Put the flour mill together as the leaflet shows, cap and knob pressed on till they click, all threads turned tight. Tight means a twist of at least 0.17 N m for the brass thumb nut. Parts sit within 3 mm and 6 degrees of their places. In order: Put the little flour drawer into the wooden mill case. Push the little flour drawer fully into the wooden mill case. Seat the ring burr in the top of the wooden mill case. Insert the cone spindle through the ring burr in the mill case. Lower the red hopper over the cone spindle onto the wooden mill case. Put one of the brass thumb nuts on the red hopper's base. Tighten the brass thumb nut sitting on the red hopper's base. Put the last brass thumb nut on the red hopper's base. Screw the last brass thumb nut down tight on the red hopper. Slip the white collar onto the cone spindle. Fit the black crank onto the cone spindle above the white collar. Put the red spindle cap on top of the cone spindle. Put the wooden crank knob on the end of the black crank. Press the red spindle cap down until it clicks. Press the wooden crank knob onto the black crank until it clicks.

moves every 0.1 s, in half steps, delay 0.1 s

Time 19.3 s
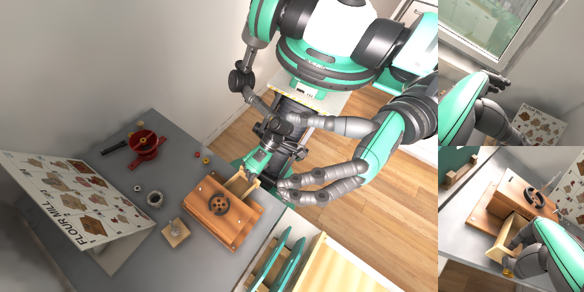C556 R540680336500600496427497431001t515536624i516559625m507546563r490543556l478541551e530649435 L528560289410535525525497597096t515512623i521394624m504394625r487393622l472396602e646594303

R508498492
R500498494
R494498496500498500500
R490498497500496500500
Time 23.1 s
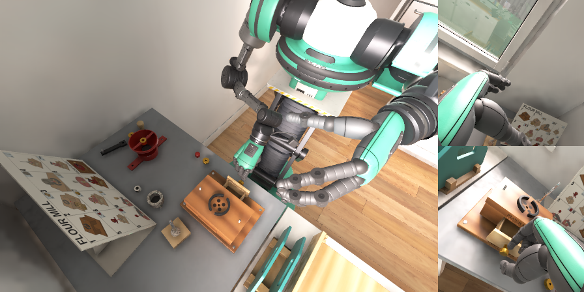C556 R534673339504600495437499422012t515528624i515566625m506544573r490541565l478539559e522647438 L528560289410535525525497597096t515512623i521394624m504394625r487393622l472396602e646594303

R507548520502500496500m500500501
R496548498
R487534483
R478514473
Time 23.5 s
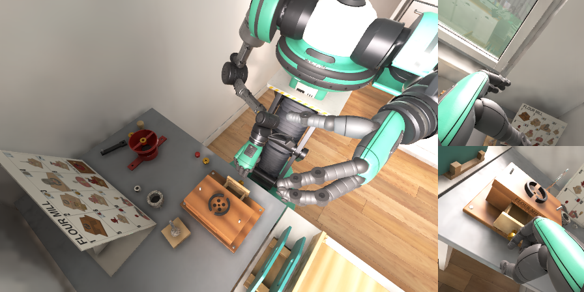C556 R535683342505600496437501422012t515528624i515566625m506544574r490540566l478539559e523647445 L528560289410535525525497597096t515512623i521394624m504394625r487393622l472396602e646594303

R474502469
R474498469
R474498471
R476500473
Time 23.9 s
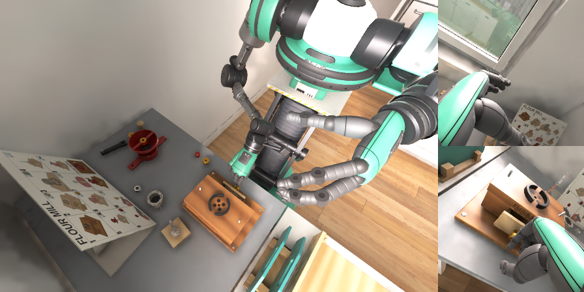C556 R530684336505600496437501422012t515528624i515566625m506544574r490540566l478539559e522647440 L528560289410535525525497597096t515512623i521394624m504394625r487393622l472396602e646594303

R483500479
hold
R498498498i500502500
hold
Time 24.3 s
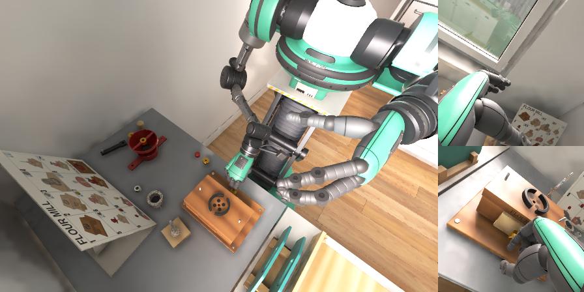C556 R527684332506600496437501422010t515528624i515563625m506544574r490540566l478539559e521647437 L528560289410535525525497597096t515512623i521394624m504394625r487393622l472396602e646594303

Ri500504501
R502492502t500494501i500511501
R506478508t500488500i500519500
R499458510498504500500t500484500i500524499
R482438509496510496500t499482500i500525498e488496501
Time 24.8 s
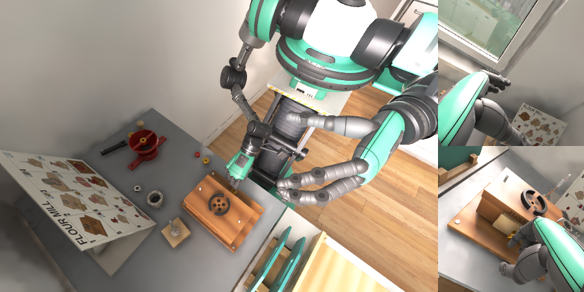C556 R528682333505600496437500422021t515523625i515574626m506544574r490540566l478539559e521647437 L528560289410535525525497597096t515512623i521394624m504394625r487393622l472396602e646594303

R466424506492516494500t500485500i500518498
R450418501488520493500i500504500
R436424498486524493500t500496500i499496501
R424434496483526491500i500494502
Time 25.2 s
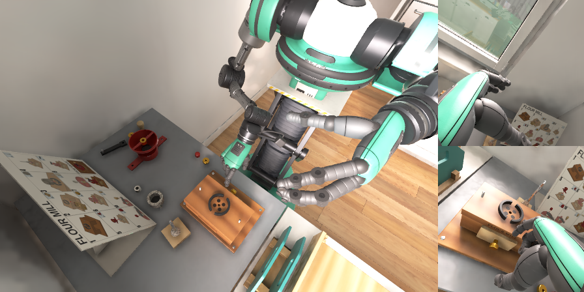C556 R521667334508599489429498430052t515504624i515597624m506544574r490540566l478539559e519646437 L528560289410535525525497597096t515512623i521394624m504394625r487393622l472396602e646594303

R412454495481526491500
R401480494481528491500
R399502494483528491500
R399516494483528491500e490496509
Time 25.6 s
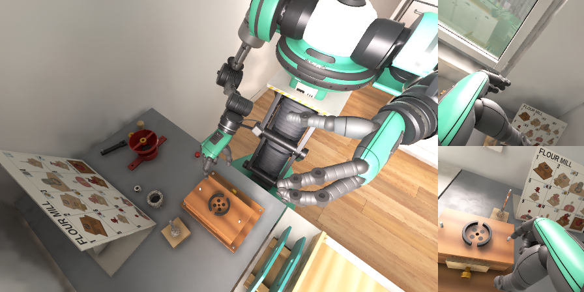C556 R503657332512596474416496446050t515502625i515591626m506544574r490540566l478539559e517645437 L528560289410535525525497597096t515512623i521394624m504394625r487393622l472396602e646594303

R399526494484526493500e490496509
R401532494484526493500e494498504
R403538493484524493500
R405540491484524493500
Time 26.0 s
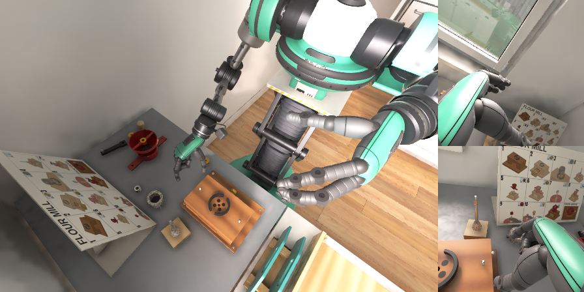C556 R481661329512591461407497464050t515502625i515591626m506544574r490540566l478539559e515644438 L528560289410535525525497597096t515512623i521394624m504394625r487393622l472396602e646594303

R405540491484524495500
R405540493486524495500
R413544491488522495500
R431548486488518495500
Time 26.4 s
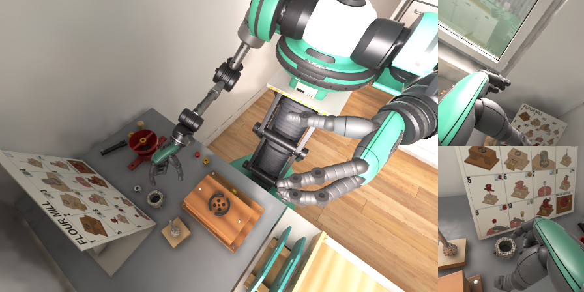C556 R461670327509586449402499480050t515502625i515591626m506544574r490540566l478539559e514644434 L528560289410535525525497597096t515512623i521394624m504394625r487393622l472396602e646594303

R455548482492512496500
R481540483
R499528486
R504512494
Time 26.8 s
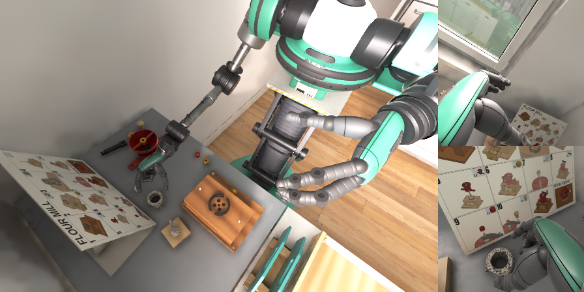C556 R450679324507582444401501489050t515502625i515591626m506544574r490540566l478539559e513643428 L527560289410535525525497597096t515512623i521394624m504394625r487393622l472396602e646594303

hold
hold
hold
R502510496500502500500
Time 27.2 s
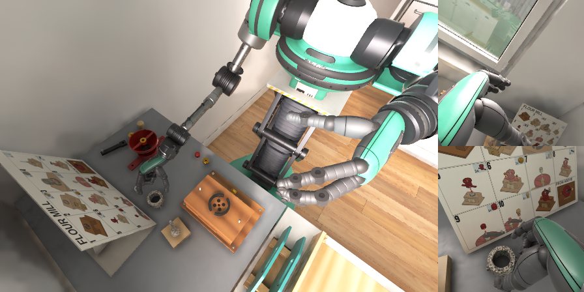C556 R450681323507582444401501489050t515502625i515591626m506544574r490540566l478539559e514643427 L528560289410535525525497597096t515512623i521394624m504394625r487393622l472396602e646594303

R504520492
R505526490500502500500
R503524490
R501522490
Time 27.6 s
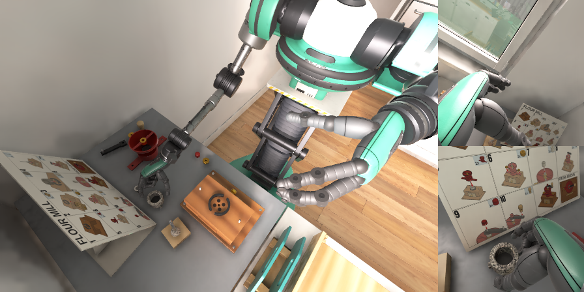C556 R451686321506583444400501491050t515502625i515591626m506544574r490540566l478539559e515643426 L528560289410535525525497597096t515512623i521394624m504394625r487393622l472396602e646594303

R499518490
R500510494
hold
hold
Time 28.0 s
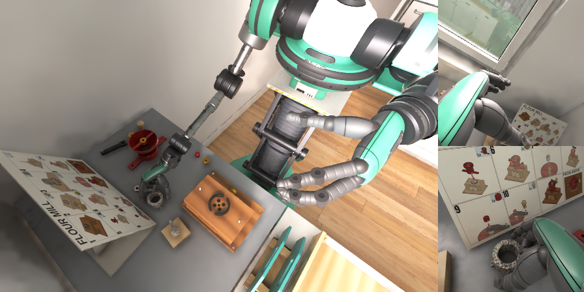C556 R451689320506582444400501491050t515503625i515591626m506544574r490540566l478539559e516643423 L528560289410535525525497597096t515512623i521394624m504394625r487393622l472396602e646594303

Rt500502500i499499500
Rt500504500i499497500
Rt500504500i500497500
Rt500504500i500497500
Rt500504500i500497500
Rt500504500i500497500
Rt500504500i500497500
Rt500503500i500497500
R500500500t500503500i500497500
Rt500503500i500496500
Rt500503500
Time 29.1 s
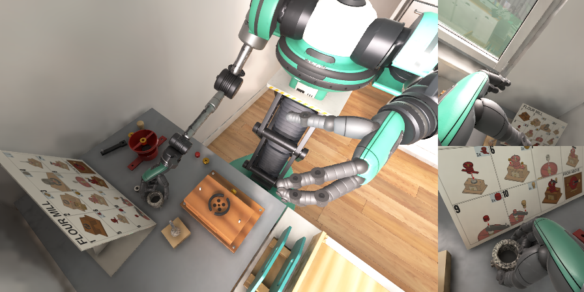C556 R451689320506582444400501491035t515513625i515582626m506544574r490540566l478539559e516643423 L528560289410535525525497597096t515512623i521394624m504394625r487393622l472396602e646594303

Rt500503500i500496500
Rt500499500i500500499
Rt501507499i501492499m500500499r500500499
Rt502516498i502484498m500500497r500500497l501500497
Rt501522496i502479497
R500496500m500500497r500500497
R500482500t502523496i502478496m500500497r500500497l501500498
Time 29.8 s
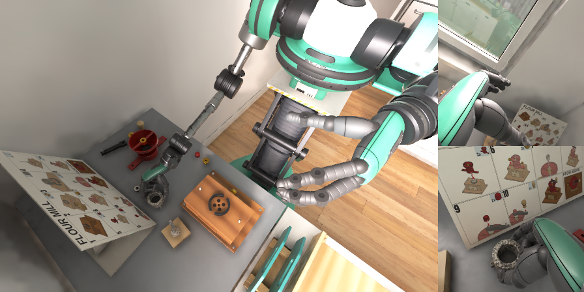C556 R451689320506582444400501491032t515515624i515580625m506544572r490540564l479539557e516643423 L528560289410535525525497597096t515512623i521394624m504394625r487393622l472396602e646594303

R502462500498498500500m500500497r500500497l500500498e491498511
R508446500498488502500m500500497r500500497l500500498e479496521
R516438499500476502500m500500497r500500497l500500498
R522440495500468500500
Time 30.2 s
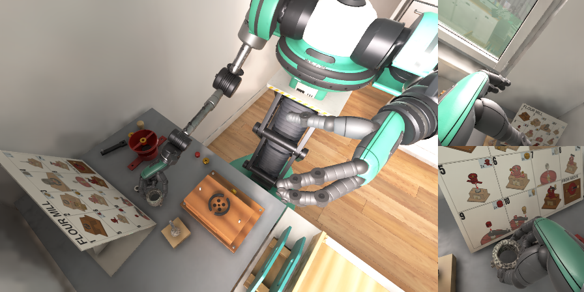C556 R452682319507582443401500487031t515515624i515580625m506544568r490540560l479540554e514642425 L528560289410535525525497597096t515512623i521394624m504394625r487393622l472396602e646594303

R524444493500462500500m500500497r500501498l500501498
R526450493500460500500
R528450494500460500500
R530454492500460500500m500501498r499501499l500501499
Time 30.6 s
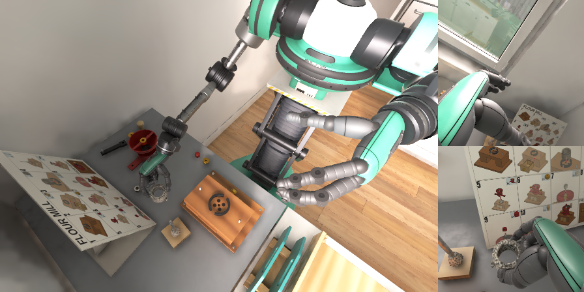C556 R457671318521582447407500463031t515515624i515580625m506544565r490540558l479540552e506639430 L528560289410535525525497597096t515512623i521394624m504394625r487393622l472396602e646594303

R532460492500460500500
R533466490500460498500
R537470490500460498500r500502499
R539474490500460500500
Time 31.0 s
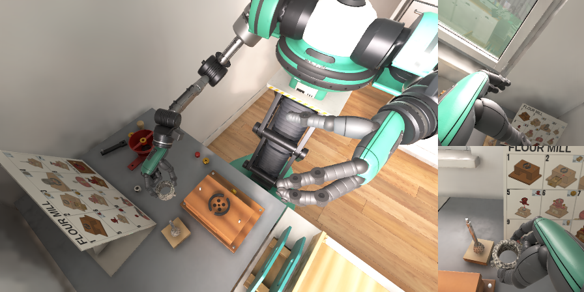C556 R465662317536582456422500437032t515515624i515580625m506545563r490541557l478541551e499635432 L528560289410535525525497597096t515512623i521394624m504394625r487393622l472396602e646594303

R543480488498460500500
R545484487498462500500
R547486487500462500500
R549490487500460500500
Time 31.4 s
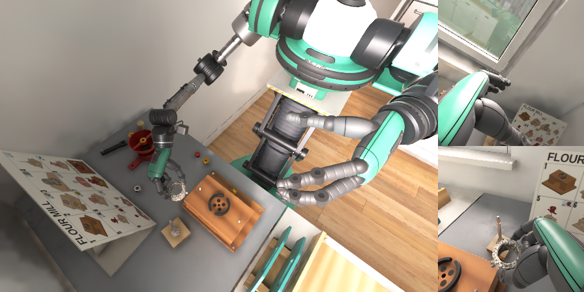C556 R474658315547582468443500418032t515515624i515580625m506545563r490543556l478541551e495631429 L528560289410535525525497597096t515512623i521394624m504394625r487393622l472396602e646594303

R551492485500460500500
R553496485500462500500
R553498487500462500500
R555500487500462500500
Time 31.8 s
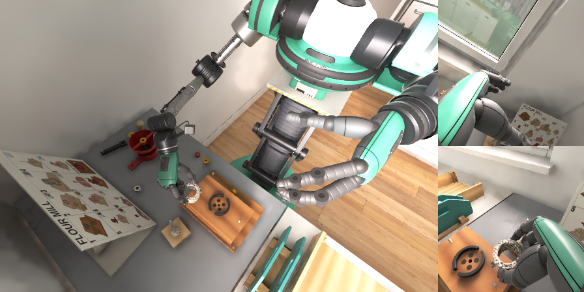C556 R486656313554582483470500405032t515515624i515580625m506545563r490543556l478541551e494629423 L528560289410535525525497597096t515512623i521394624m504394625r487393622l472396602e646594303

R553498485500462500500
R555498485500460500500
R555500485500462500500
R553508485500464500500
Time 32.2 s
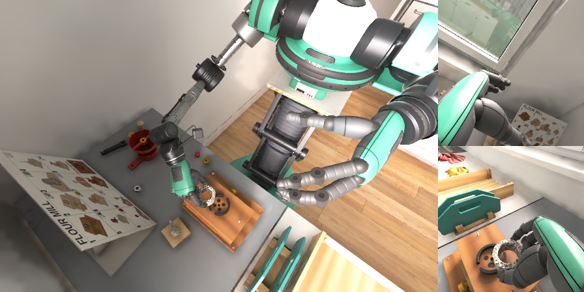C556 R498657310557582499498500400032t515515624i515580625m506545563r490543556l478541551e496627414 L528560289410535525525497597096t515512623i521394624m504394625r487393622l472396602e646594303

R547516487500466500500
R530526492500480500500
R512530497500494500500
R502520502
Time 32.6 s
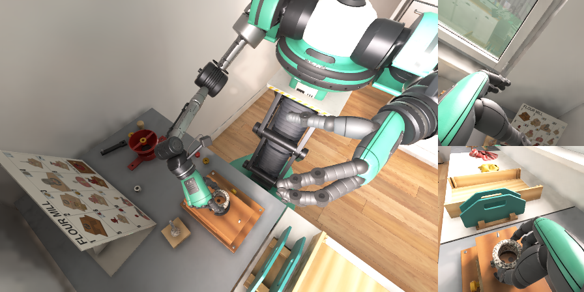C556 R507660308556582512521500402032t515515624i515580625m506545563r490543556l478541551e498625405 L528560289410535525525497597096t515512623i521394624m504394625r487393622l472396602e646594303

R498506502500500500500
hold
hold
R498500498500502500500
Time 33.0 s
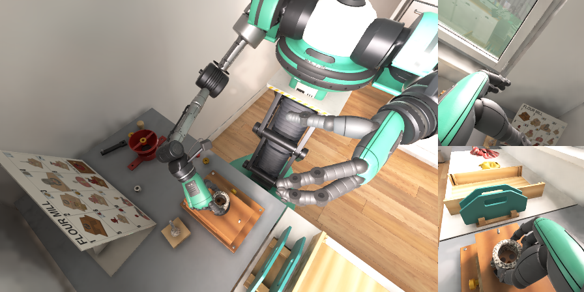C556 R507663309556582513521500402032t515515624i515580625m506545563r490543556l478541551e499625405 L528560289410535525525497597096t515512623i521394624m504394625r487393622l472396602e646594303

R496502498502504500500
R496502500
R498502502
R500508502
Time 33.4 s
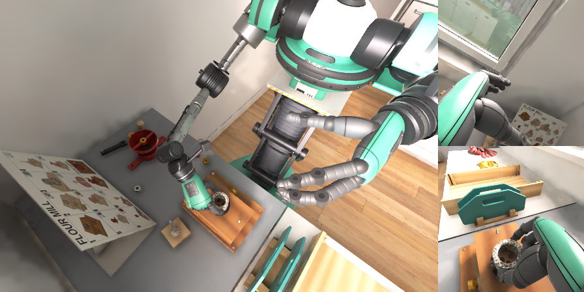C556 R507663308556582512520501402032t515515624i515580625m506545563r490543556l478541551e499625405 L528560289410535525525497597096t515512623i521394624m504394625r487393622l472396602e646594303

R500514500
R500518500
R500516500
hold
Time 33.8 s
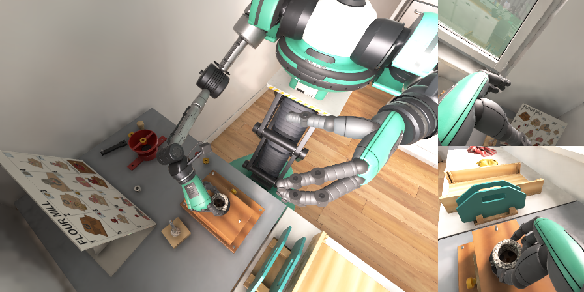C556 R507667308556582512520501402032t515515624i515580625m506545563r490543556l478541551e500626405 L528560289410535525525497597096t515512623i521394624m504394625r487393622l472396602e646594303

hold
hold
R500500500t502512499i501489499
Rt500499500i500499500
Ri500501500
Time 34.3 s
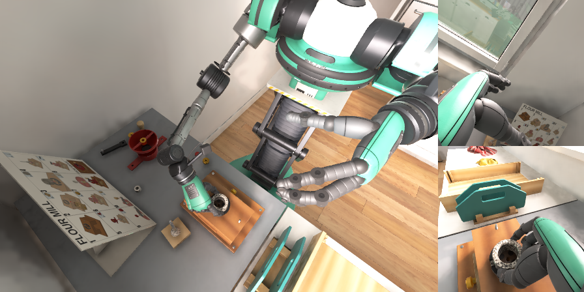C556 R507667308556582512520501402032t515515624i515580625m506545563r490543556l478541551e500626405 L528560289410535525525497597096t515512623i521394624m504394625r487393622l472396602e646594303

Rt500499500i500502500
Rt500499500i500502500
Rt500498500i500502500
Rt500492500i500506500m500499504r500499502l500499501
Rt500494500i500504500m500499506r500498506l501498505
Rm500500506r500499505
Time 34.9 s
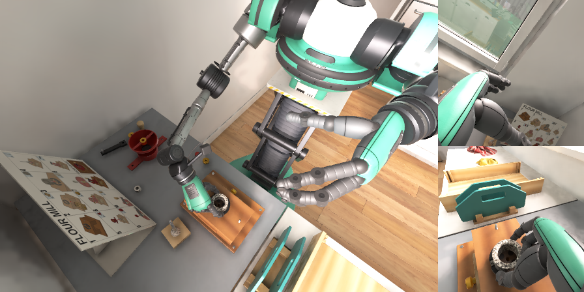C556 R507667308556582512520501402042t515508625i515586625m506544565r490542557l478541552e500626404 L528560289410535525525497597096t515512623i521394624m504394625r487393622l472396602e646594303

Rm500500506l500499503
Rm500499505r500500502l500500502
Rm500499504r500500502
Rr500500502l501500502
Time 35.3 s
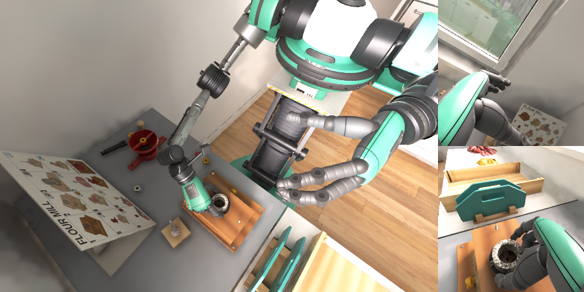C556 R507667308556582512520501402044t515506624i515587625m506543573r490541563l478539557e500626404 L528560289410535525525497597096t515512623i521394624m504394625r487393622l472396602e646594303

Rr500500502
Rr500500502l500500502
R496490500t500505500i500494500r500499502
R488474499t500510500i500488500
R478462497500508500500t500511500i500488500
R468456496500520498500t500510500i500496500
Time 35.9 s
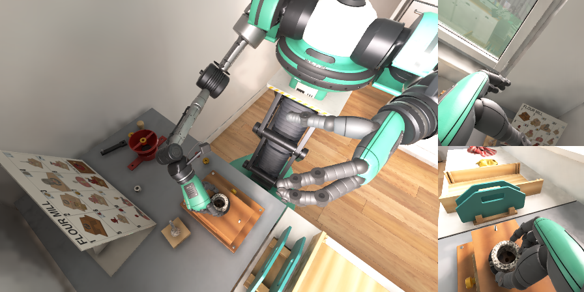C556 R506665308556582512520501402036t515511625i515581625m506543574r490540566l478539559e499625404 L528560289410535525525497597096t515512623i521394624m504394625r487393622l472396602e646594303

R464458498498530496500t500509500i500505500
R466466498498536496500t500505500i500502500
R468476500498538496500t501501499i501491499
R470478498498540496500t500501500i500498500
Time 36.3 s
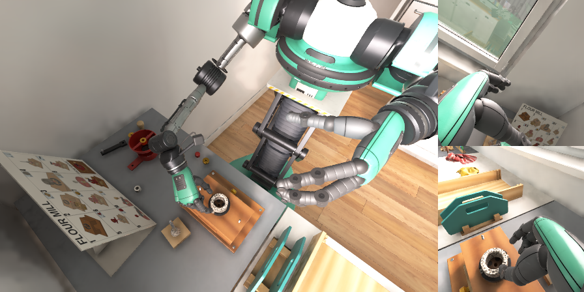C556 R499657307558581500500500400024t515522625i515579625m506543574r490540566l478539559e497626409 L528560289410535525525497597096t515512623i521394624m504394625r487393622l472396602e646594303

R470478498498540496500t500503500i500495500
R470480498498538496500i500496500
R470484498498538496500i500495500
R470488498498538496500i500498500
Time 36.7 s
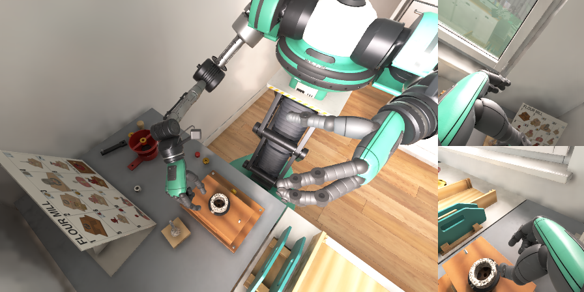C556 R492652305558579482471499404018t515524624i515572625m506543574r490540566l478539559e496629417 L528560289410535525525497597096t515512623i521394624m504394625r487393622l472396602e646594303

R470490498498538496500t501510498i501491498m500500498r500500499l501500499
R470494498498538496500t500501500i500498500m500501500r500500501l501500500
R468498496500538498500t500505499i500495499r500500499
R468504496500538496500t499495501i499503501r500500501l500500501
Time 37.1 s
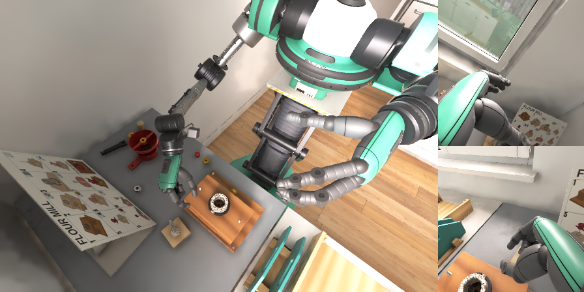C556 R485650304552577465445499416009t516530624i516565624m507543573r490540566l479539559e497631421 L528560289410535525525497597096t515512623i521394624m504394625r487393622l472396602e646594303

R468506496498538496500m500500501
R470510496498538496500
R470512496498538498500
R468516496498540498500
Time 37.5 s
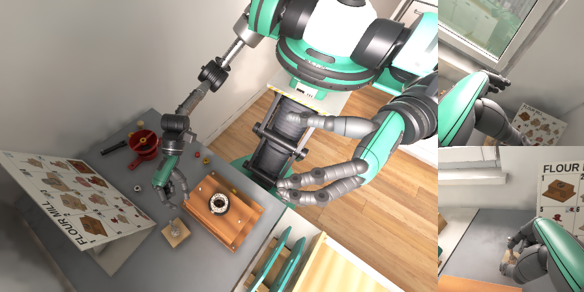C556 R477651302542576450424500435015t515526624i515568625m507544574r490540566l479539560e500634422 L528560289410535525525497597096t515512623i521394624m504394625r487393622l472396602e646594303

R469520492498540496500
R473528485498538496500
R483532479500528498500e525506475
R497532476500514500500
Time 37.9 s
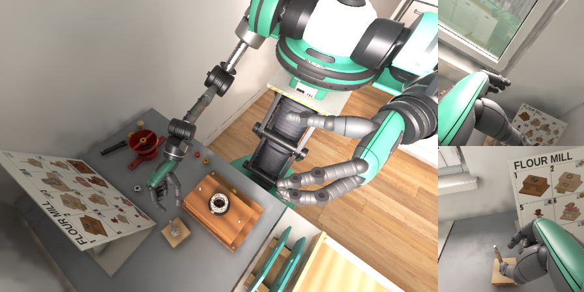C556 R470656300528574439409501459015t515525624i515568625m507544574r490540566l479539560e507638419 L528560289410535525525497597096t515512623i521394624m504394625r487393622l472396602e646594303

R503524482
R506512492
hold
hold
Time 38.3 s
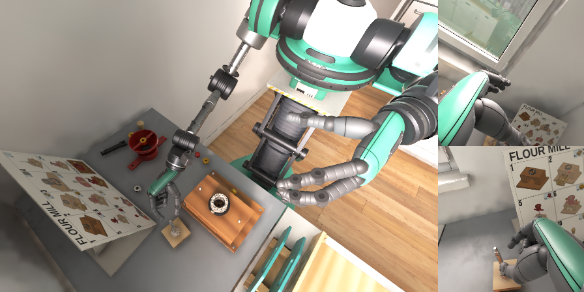C556 R470661296524574437406501465015t515525624i515568625m507544574r490540566l479539560e509638415 L528560289410535525525497597096t515512623i521394624m504394625r487393622l472396602e646594303

R500500500
R502504496
R505512490502500500500
R507518486e499496490
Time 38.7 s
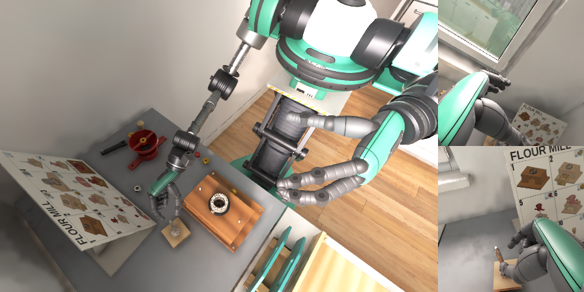C556 R471661296524574438406501465015t515525624i515568625m507544574r490540566l479539560e510638415 L528560289410535525525497597096t515512623i521394624m504394625r487393622l472396602e646594303

R509520483e492492492
R505520486500502502500e490492493
R505518488
R503512490500500500500
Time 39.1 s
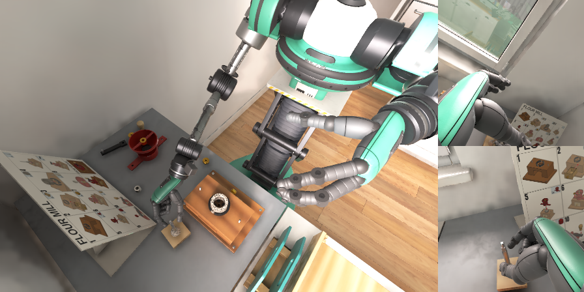C556 R472666292523575438406501465015t515525624i515568625m507544574r490540566l479539560e509636413 L528560289410535525525497597096t515512623i521394624m504394625r487393622l472396602e646594303

hold
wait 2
Rt500504500i500498500
Rt500506500i500495500
Rt500506500
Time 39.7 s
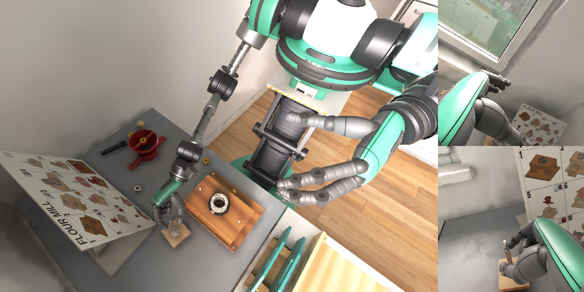C556 R472667291524575438406501465015t515526624i515567625m507544574r490540566l479539560e509636412 L528560289410535525525497597096t515512623i521394624m504394625r487393622l472396602e646594303

Rt500505500i500495500
Rt500505500i500495500
Rt500505500i500495500
Rt500505500i501495500
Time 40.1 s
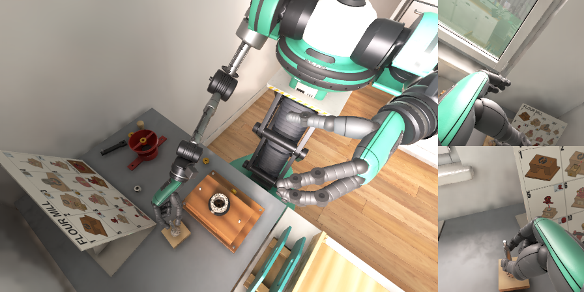C556 R472667291524575438406501465004t515533625i515561626m507544574r490540566l479539560e509636412 L528560289410535525525497597096t515512623i521394624m504394625r487393622l472396602e646594303

Rt500505500i501495500
Rt500503499i500496499
Rt501512495i502488495m500500498r500500498l500500498
Rt502520491i503480491m500500497r500500497
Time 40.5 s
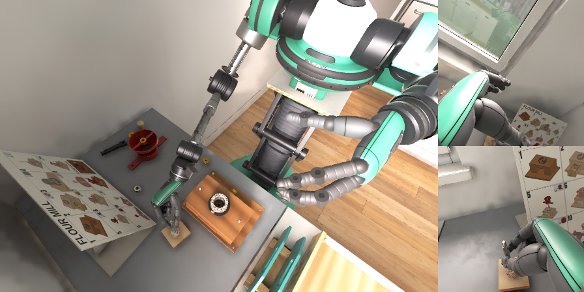C556 R472667292524575438406501465000t515536625i516558626m507544574r490540566l479539560e509636412 L528560289410535525525497597096t515512623i521394624m504394625r487393622l472396602e646594303

Rt503522490i504479490m500500497r500500497l501500497
R502496500t503522491m500500497r500500497
R502482500t503521492m500500497r500500497l501501497
R500466500m500500497r500500497
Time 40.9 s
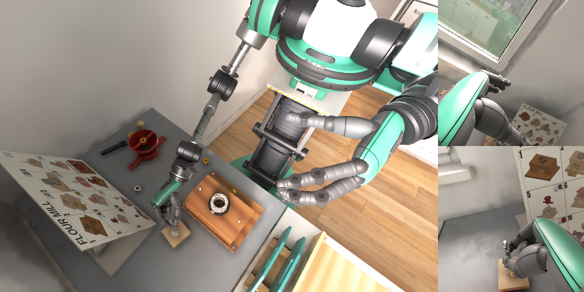C556 R472667292524575438406501465000t514538624i516556625m507544571r490540563l479539557e509636412 L528560289410535525525497597096t515512623i521394624m504394625r487393622l472396602e646594303

R500452500m500500497r500500497l500500498
R502446502m500500497r500500497l500500498
R514440507500498500500
R529436514500494500500t505521491m500500497r500501498l500501498
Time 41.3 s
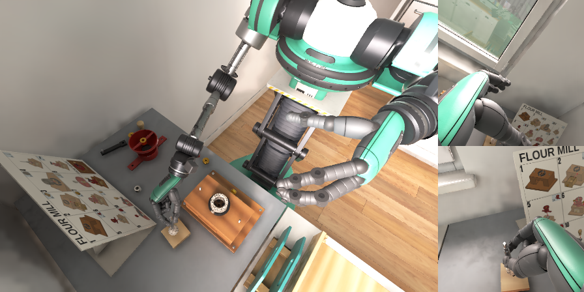C556 R473658292524575438406501465000t514538624i517556625m507544567r490540559l479540554e508635412 L528560289410535525525497597096t515512623i521394624m504394625r487393622l472396602e646594303

R551436525500490500500
R568438534500488500500e498510530
R576440540500488500500m500501498r499501499l500501499e498510530
R578440540500488500500
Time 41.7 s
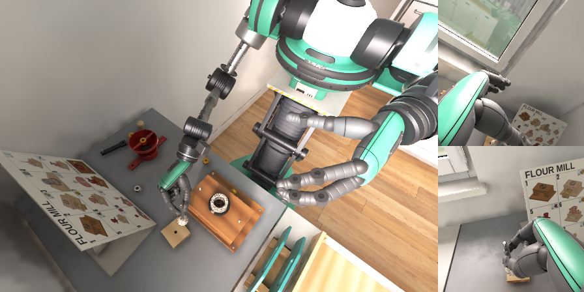C556 R482645297527575439408501460000t515538624i517556625m507544564r490541558l479541552e507637416 L528560289410535525525497597096t515512623i521394624m504394625r487393622l472396602e646594303

R580444540500486500500
R582454539500486500500r500501499
R574480536500488500500
R560508529502490498500
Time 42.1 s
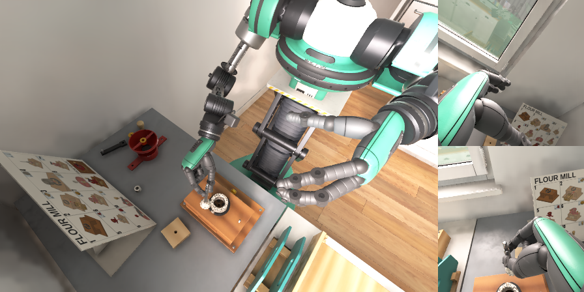C556 R499633305532575442412500452000t515538624i517557625m507545563r490542557l478542551e508639421 L528560289410535525525497597096t515512623i521394624m504394625r487393622l472396602e646594303

R535526516
R512530505500498500500
R500520502
hold
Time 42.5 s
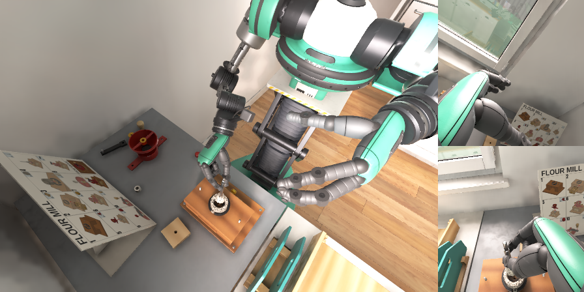C556 R508637309534575443414501449000t515538624i517557625m507545563r490542556l478542551e511641425 L528560289410535525525497597096t515512623i521394624m504394625r487393622l472396602e646594303

R500500500
hold
hold
R500498500502508498500
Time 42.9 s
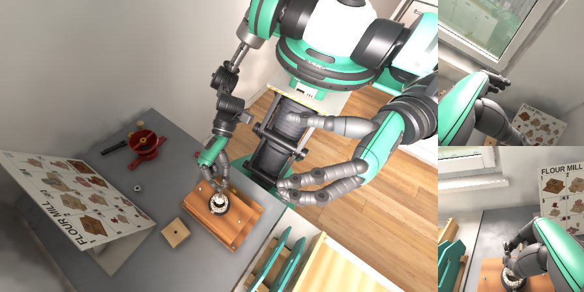C556 R508638309534575443414500449000t515538624i517557625m507545563r490542556l478542551e511642426 L528560289410535525525497597096t515512623i521394624m504394625r487393622l472396602e646594303

R500498498504518496500t506521492r500501499
R500498498506522496500
R500500498506520496500
hold
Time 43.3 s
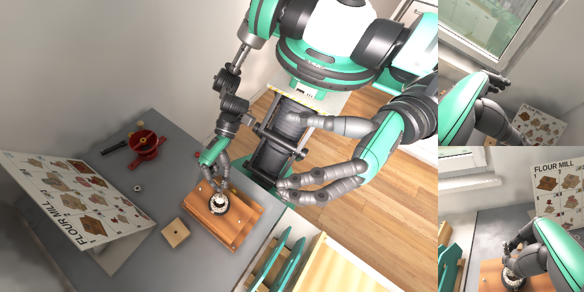C556 R507638309530576442409504458000t516538624i517556625m507545563r490543556l478542551e514642423 L528560289410535525525497597096t515512623i521394624m504394625r487393622l472396602e646594303

hold
R500498502
hold
hold
